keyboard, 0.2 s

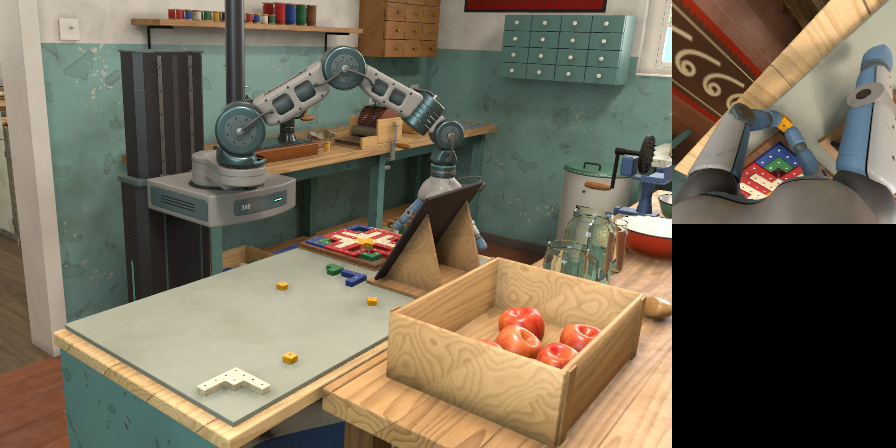R 265 472 1509, 0 100 0, -62 0 -79, 13, tips 0 -17 156, 118 0 143, 0 15 157, -118 0 143. Base. Camera 507, 1 28 96, 100 -3 0

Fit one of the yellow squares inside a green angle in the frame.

> r16 x13 index -4 0 3 ring 4 0 3
